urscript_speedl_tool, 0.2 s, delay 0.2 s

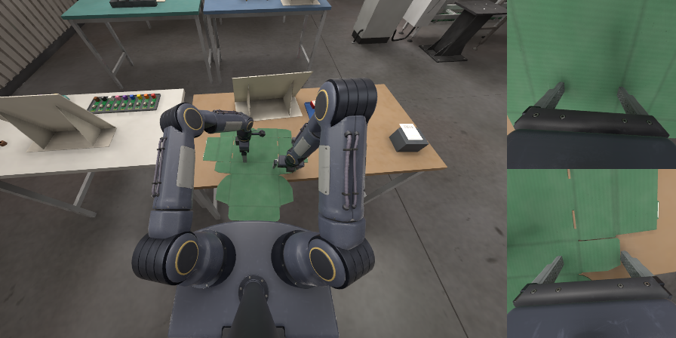R 164 746 439, -4 96 29, 100 5 -3, 110. L -45 761 542, 0 100 0, -2 0 -100, 102. Base. Head 0 60. Camera 775, 0 87 50, 100 0 0

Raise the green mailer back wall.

speedl(in_tool([0.019, -0.032, -0.066, 0.12, 0.02, 0.02]), a=5) # right
rq_move(0) # right
speedl(in_tool([0.000, 0.000, 0.000, 0.00, 0.00, 0.00]), a=5) # left
rq_move(19) # left
set_base([0.000, 0.000, 0.00])
set_head([0.00, 0.00])
